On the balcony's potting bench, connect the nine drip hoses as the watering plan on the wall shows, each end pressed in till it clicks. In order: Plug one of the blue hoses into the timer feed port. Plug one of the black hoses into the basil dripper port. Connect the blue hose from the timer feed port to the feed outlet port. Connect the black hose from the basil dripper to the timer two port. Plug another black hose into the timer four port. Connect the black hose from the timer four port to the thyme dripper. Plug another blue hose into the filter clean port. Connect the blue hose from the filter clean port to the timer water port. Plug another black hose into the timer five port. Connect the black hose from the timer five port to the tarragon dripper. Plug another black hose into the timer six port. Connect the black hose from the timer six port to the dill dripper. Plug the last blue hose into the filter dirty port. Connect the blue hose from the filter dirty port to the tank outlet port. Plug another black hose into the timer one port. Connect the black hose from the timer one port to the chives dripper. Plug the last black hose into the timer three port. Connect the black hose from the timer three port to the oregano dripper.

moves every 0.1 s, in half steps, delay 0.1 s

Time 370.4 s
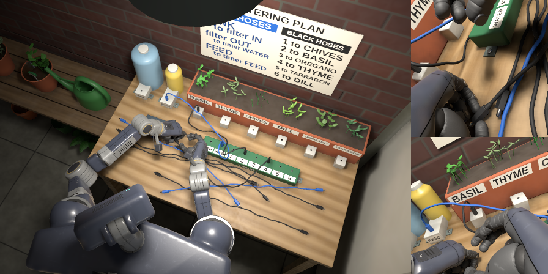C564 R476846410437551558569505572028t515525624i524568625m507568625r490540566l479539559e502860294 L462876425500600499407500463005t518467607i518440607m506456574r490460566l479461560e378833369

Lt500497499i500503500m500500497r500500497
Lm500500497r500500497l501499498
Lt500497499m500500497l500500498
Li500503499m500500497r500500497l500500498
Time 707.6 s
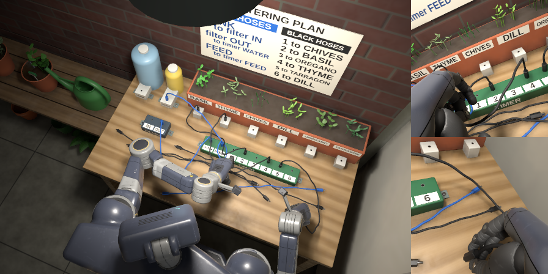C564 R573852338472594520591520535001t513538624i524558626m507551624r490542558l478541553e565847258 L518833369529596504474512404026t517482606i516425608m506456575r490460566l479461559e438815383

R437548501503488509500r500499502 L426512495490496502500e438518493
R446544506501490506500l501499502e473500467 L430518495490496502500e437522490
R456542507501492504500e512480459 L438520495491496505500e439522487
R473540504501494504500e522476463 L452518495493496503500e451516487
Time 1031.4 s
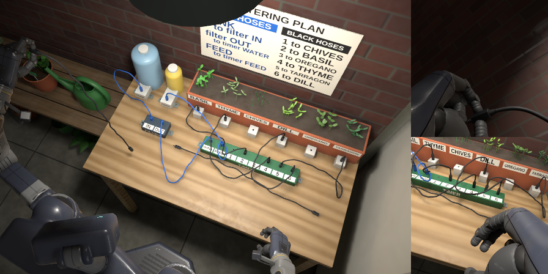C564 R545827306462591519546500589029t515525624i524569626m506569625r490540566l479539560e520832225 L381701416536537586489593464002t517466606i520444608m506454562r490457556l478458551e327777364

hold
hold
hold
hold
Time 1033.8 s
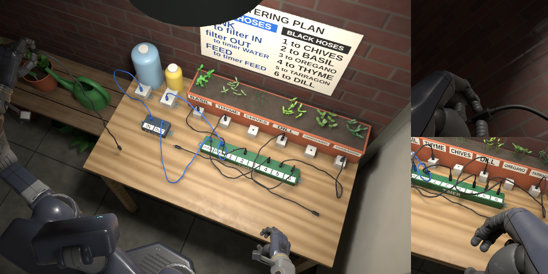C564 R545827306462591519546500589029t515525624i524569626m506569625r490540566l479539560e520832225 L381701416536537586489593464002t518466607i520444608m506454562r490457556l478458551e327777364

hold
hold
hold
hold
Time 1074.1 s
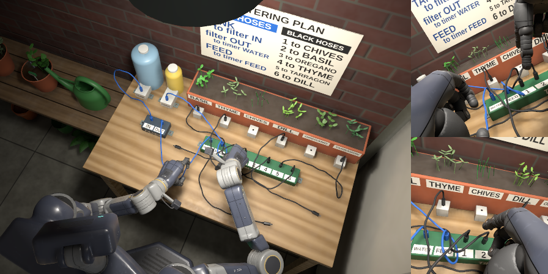C564 R517828385471593524564500576071t515488623i515606624m506543577r490540566l479539560e544812286 L478833371539588528466542416018t517476606i517430608m506456574r490460566l479461559e394856341

Lt500501502i500498502
Lt501506509i500491511m499499510
Lt501516516i501478516m498487533
Lt497528515i505468512m499457547
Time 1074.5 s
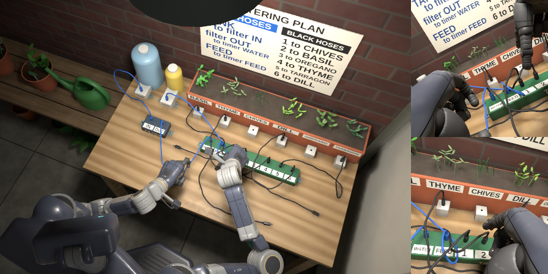C564 R517828385471593524564500576072t515488623i515606624m506544574r490540566l479539560e544812286 L478833371539588528466542416025t517480612i517424616m506456581r490460566l479461559e394856341

Lt498526509i505475505m501443538
Lt500518501i505488500m502451516
Lt500508499i503498500m502476502
Lt499504499m500491499
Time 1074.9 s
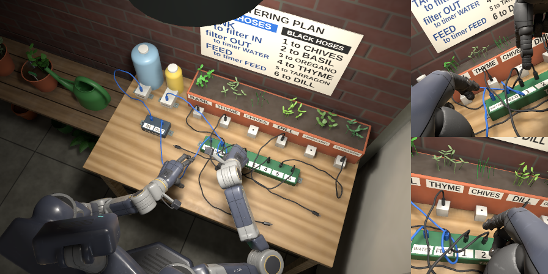C564 R517828385471593524564500576072t515488623i515606624m506544574r490540566l479539560e544812286 L478833371539588528466542416096t516510624i523395625m506397625r490460566l479461559e394856341

Lt499503499m500497500
hold
B503498495
B509491483
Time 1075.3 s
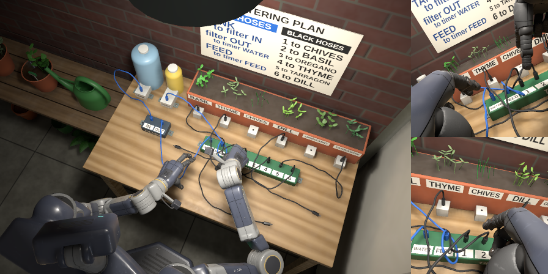C564 R517828385471593524565500576072t515488623i515606624m506544574r490540566l479539560e544812286 L478833371539588528466542416096t515512623i524395624m506394625r490460566l479461559e394856341

B517483466
B524475452
B529469441
B532465436
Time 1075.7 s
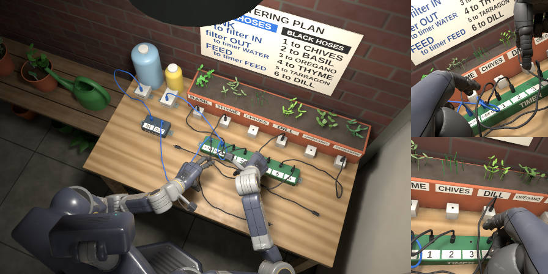C564 R540828376475593527573500568072t515488623i515606624m506544574r490540566l479539560e553812277 L500833367543587523457542420096t515513623i524395624m506394625r490460566l479461559e410856345

L499498494 B532465435
B530468438
B526473446
B520479459
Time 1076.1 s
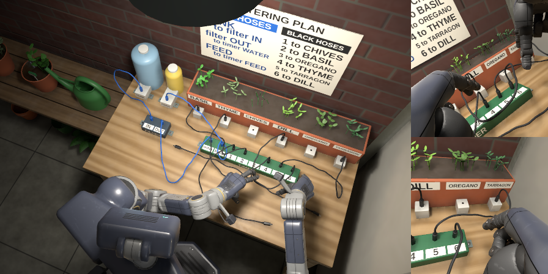C564 R579828354480593532585500553072t515488623i515606624m506544574r490540566l479539560e572812254 L538833353546588515442542430096t515513623i524395624m506394625r490460566l479461559e444856350

B512487475
hold
hold
hold
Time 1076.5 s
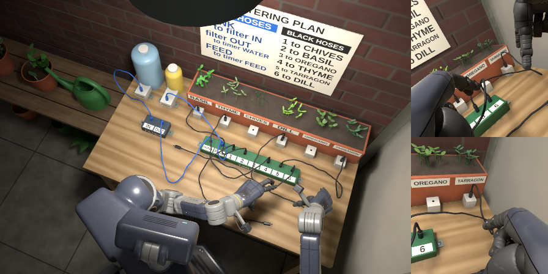C564 R589828346482593533588500547072t515488623i515606624m506544574r490540566l479539560e578812244 L548833347547588512438542434096t515513623i524395624m506394625r490460566l479461559e459857350

hold
hold
hold
hold
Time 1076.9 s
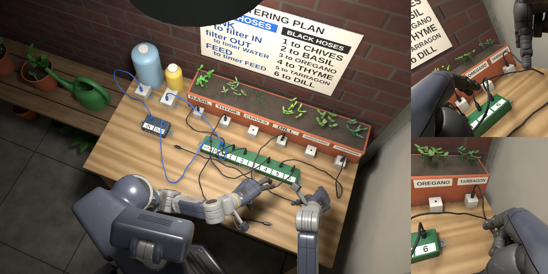C564 R589828346482593533588500547072t515488623i515606624m506544574r490540566l479539560e577812244 L548833348547588512438542434096t515513623i524395624m506394625r490460566l479461559e459856350

hold
R492498499500498498500i500499500 L494498501t500497501m500501500
R484504496497490495500t500509501i500491502 L493498507492502497500t500485502i500509501m500509500
R473510490493480493500t500511501i500489501 L490498513484504496500t500483502i500511501m500512500
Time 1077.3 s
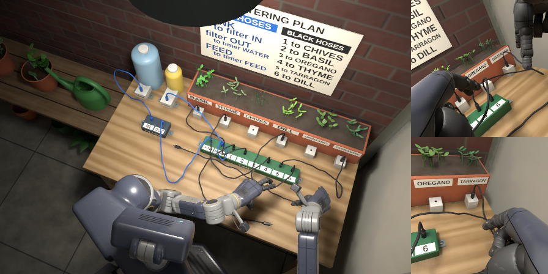C564 R588828346482593533587499549071t515488623i515605624m506544574r490540566l479539560e577812244 L547833348547587511438542434096t515511623i524395625m506394625r490460566l479461559e459856350

R464512484493472491500t500513501i500484497 L485500516479506495500t500486500i500513500m500512500
R458514481492468489500t500510497i500487492 L483498520475508494500t500490500i500511500m500512500
R456516481492468489500t500511491i501486483 L483498520473508494500t500489500i500511500m500512500
R456516483492466489500t501513483i501489486e497500481 L483498520473508494500t500486500i500512500m500512500
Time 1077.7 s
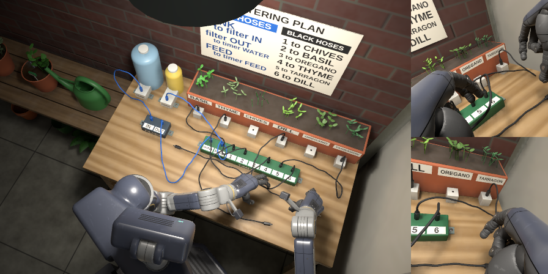C564 R581831342484596523575497566045t515504623i515585619m506544574r490540566l479539560e577813240 L545833351551586493436533431066t515492625i524412625m506411625r490460566l479461559e453858348

R458516483490466486500i501490491e499496482 L483498522473508494500t500488500i500511500m500512500
R456514481490466486500t501511491i501490498e500492486 L483500522473508494500t500490500i500512500m500512500
R456516481492468489500t501511497i501489500 L485500520473508492500t500496500i500508500
R456518481492468489500t501510498i501495500 L483500520473508492500t500497499i500503499m500502499r500500499l500499499
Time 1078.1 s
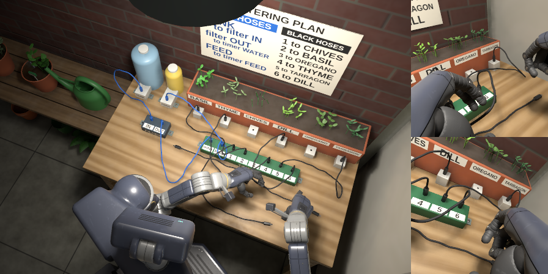C564 R571836337490599512552495585021t517521607i517569608m506544574r490540566l479539560e576813235 L541833355555578470432520429035t515478625i524428626m506427625r490460566l479461559e447860344

R456526481490466488500t500506500i500500499 L483498520473508494500t500499500i500503500m500503500r500500501l500500501
R456536481490466488500t499498499i500499499m500500498r500500499l500500499 L485500520473508494500t500499500i500502500m500502500r500499500l501500500
R460558484491470491500t500496500i500498500m501500500r500499500l500500501 L485502520475508494500t500497500i500503500m500503500r500500498l501500499
R464578486493474491500t500501500m500500501r500500501l500500501e482526483 L483500520475508494500t500499500i500501500m500501500r500500499l501500500
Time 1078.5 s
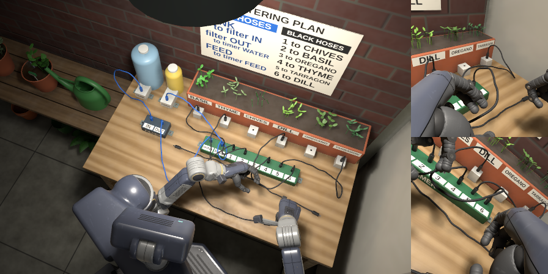C564 R563843333496600504531498595016t516524606i517567607m506544573r490540566l479539559e575814233 L539832359556569454429510430032t515477624i524430625m506429625r490459566l479461559e445860343

R474588488495482493500t501503500m500500501r500500501e479532481 L483500518473508494500t500495499i500502500m500502500r500500499l500500499
R483588491497490495500t501504500e476536484 L485500516475508494500t500499500i500501500r500500501l500500501
R492578497498494498500t500500499i500499500r500500499l500500499 L488500514481506495500t500496500i500502500
R496560499t500501499i500497499m500500498r500500497l500500498 L492500511486504496500t500502500i500499500r500500501
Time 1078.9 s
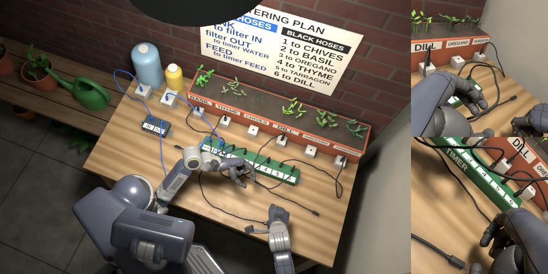C564 R558862331500600500519500598013t517526606i517566607m506544574r490540567l479539560e570821230 L535832362556555438426500433027t515473624i524432625m506431625r490460565l479461559e443860342

R498532500i500499500m499500500r500500499l500500499 L495500505492502499500i500499500
Rt500502500i500499500m500500499r500500499l500500499 Li500499500
Rt500502501i500501501m500500501r500500501l500500501
Rt500501500i500499500l501500500
Rt500501500i500501500r500500501l500500501
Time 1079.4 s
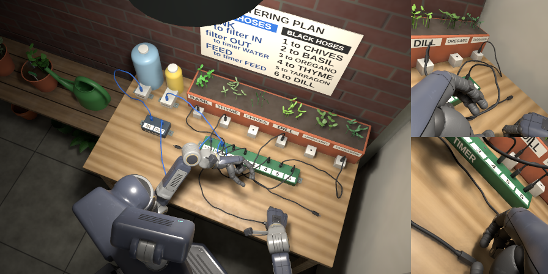C564 R558868331500600500519500598011t517528606i518564608m506543574r490540565l479539559e568825229 L535832363556552435425498434029t515475624i524431625m506431625r490460566l479461559e443860342

hold
hold
R500498500
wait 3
R498512498
R500526498
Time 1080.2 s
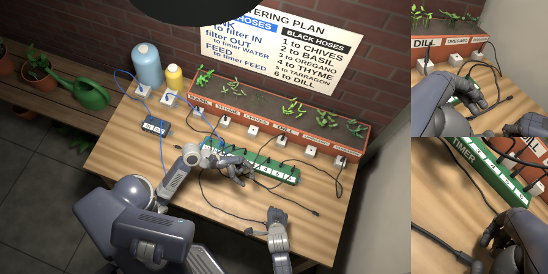C564 R559868331500600500519500598010t517529606i518565608m506543574r490540566l478539560e568825229 L535832363556552435425498434029t515475624i524431625m506431625r490460566l479461559e443860342

R500528498
R500524498
R498522498
R498518498
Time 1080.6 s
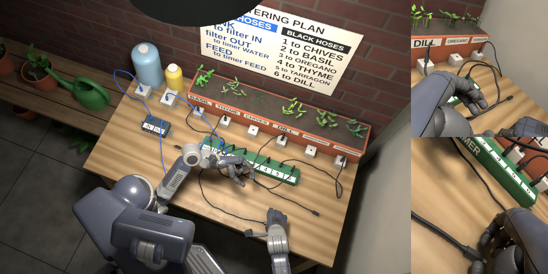C564 R559874331500600500519500598010t517529606i518565608m506543574r490540566l478539560e566827228 L535832363556552435425498434029t515475624i524431625m506431625r490460566l479461559e443860342

R498510498
hold
R498502498500500502500
hold
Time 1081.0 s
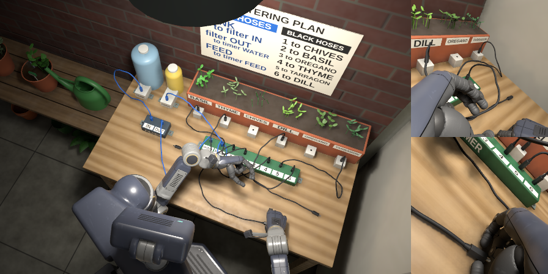C564 R559876331500600500519500598010t517529606i518565607m506543574r490540566l478539560e565828227 L535832363556552435425498434029t515475624i524431625m506431625r490460566l479461559e443860342

Rt501499501i500500501
Rt501503501i500497501
Rt500504501i500496501
Ri500496501
Rt500503500i501495501
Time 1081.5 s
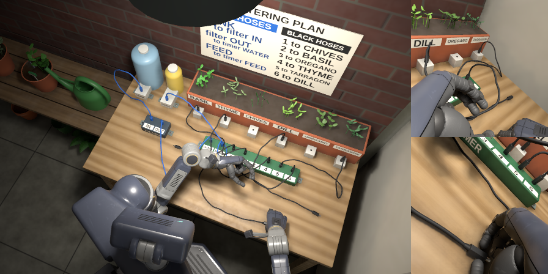C564 R559876331499600501519500598006t518532607i518563607m506543574r490540566l478539560e565828227 L535832363556552435425498434029t515475624i524431625m506431625r490460566l479461559e443860342

Ri500495500
Rt500502500i500495500
Rt500499499i500499499
Rt500502498i500498498m500500498r500501498l501500498
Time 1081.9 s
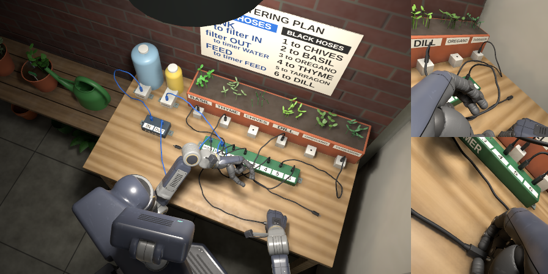C564 R559876331499600501519500598003t517533607i518559608m506543574r490540566l478539560e565828227 L535832363556552435425498434029t515475624i524431625m506431625r490460566l479461559e443860342

Rm500500497r500500497
Rt501503499i501497500m500500497l501500497
Rm500500497r500500497
Rm500500497r500500497l500500498
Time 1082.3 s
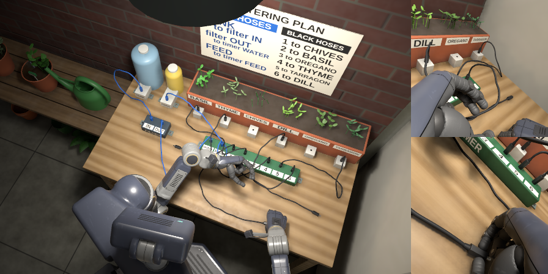C564 R559876331499600500519500598003t518534606i519559607m506544571r490540563l479539557e565828227 L535832363556552435425498434029t515475624i524431625m506431625r490460566l479461559e443860342

Rt500503499i500496499m500500497r500500497l500500498
R496498499t500504498m500500497r500500497l500501498 L498500498
R496482501502502502500t500506497i500494498m500500497l501501498 L501500494
R495462503503506507500i501494498m500500497r500501498l501501498e510488502 L505502491
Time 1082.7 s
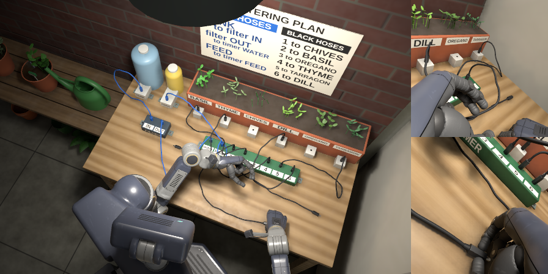C564 R559875331499600501519499598002t518534606i518558607m506544567r491540559l479540554e565828227 L535832363556552435425498434029t515475624i524431625m506431625r490460566l479461559e443860342

R495448509508512513500t500507497i501493497m500500497r499501498l500501498e508490503 L505502491
R489444517513516522500m500501498 L505502491
R489444519514518524500t501507497m500501498r499501498l500501498 L505504491
R489444519514518524500m500501499l500501499 L505504491500500498500
